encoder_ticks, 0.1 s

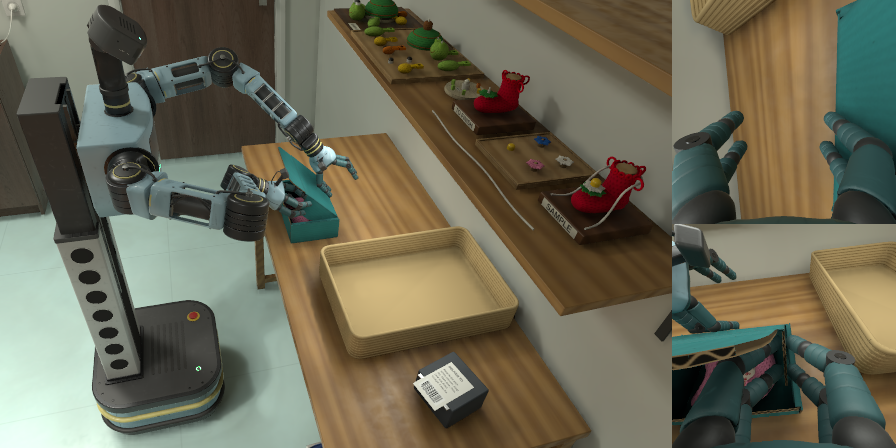R joints 92 37 -114 128 -164 85 24, 508 -98 133, 86 -3 -50, -7 -99 -7, 2, tips 19 -9 132, 19 10 131, -19 10 132, -19 -8 132. L joints 103 14 -122 76 -102 35 -112, 658 12 118, 58 -26 -77, -79 4 -61, 83, tips 19 50 131, 19 -50 131, -19 -51 131, -19 50 131. Torso joints 647. Base. Camera 211 -1249 1070, 25 72 -64, 96 -28 7
3092,2464,748,3506,187,3015,2319,2,19,-9,132,19,10,131,-19,10,132,-19,-8,132,3221,2210,660,2910,888,2450,771,83,19,50,131,19,-50,131,-19,-51,131,-19,50,131,647,0,0,2048

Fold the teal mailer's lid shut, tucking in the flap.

3092,2465,748,3505,187,3013,2319,28,19,-23,131,19,23,131,-19,24,130,-19,-22,131,3221,2210,657,2913,881,2448,779,85,19,51,131,19,-50,131,-19,-51,132,-19,50,131,647,0,0,2048
